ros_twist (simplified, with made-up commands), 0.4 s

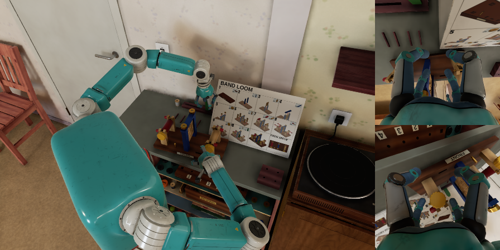R 409 18 91, 25 67 -70, 23 66 72, 83, tips 0 -48 123, 49 0 123, 0 48 123, -48 0 123. L 578 225 191, 9 -1 -100, 95 -29 9, 48, tips 0 31 123, 30 0 123, 0 -31 123, -31 0 123. Base. Camera -11 -630 1125, 33 61 -72, 83 -55 -8

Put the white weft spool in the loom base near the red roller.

right_twist: {linear: {x: 0.000, y: 0.000, z: 0.000}, angular: {x: 0.00, y: 0.00, z: 0.00}}
right_gripper: {position: 0.084}
right_thumb: {thumb_x: 0.000, thumb_y: 0.000, thumb_z: 0.000}
right_index: {index_x: 0.000, index_y: 0.000, index_z: 0.000}
right_middle: {middle_x: 0.000, middle_y: 0.000, middle_z: 0.000}
right_ring: {ring_x: 0.000, ring_y: 0.000, ring_z: 0.000}
left_twist: {linear: {x: 0.006, y: 0.216, z: -0.048}, angular: {x: -0.22, y: -0.10, z: 1.85}}
left_gripper: {position: 0.049}
left_thumb: {thumb_x: 0.000, thumb_y: 0.000, thumb_z: 0.000}
left_index: {index_x: 0.000, index_y: 0.000, index_z: 0.000}
left_middle: {middle_x: 0.000, middle_y: 0.000, middle_z: 0.000}
left_ring: {ring_x: 0.000, ring_y: 0.000, ring_z: 0.000}
cmd_vel: {linear: {x: 0.000, y: 0.000}, angular: {z: 0.000}}
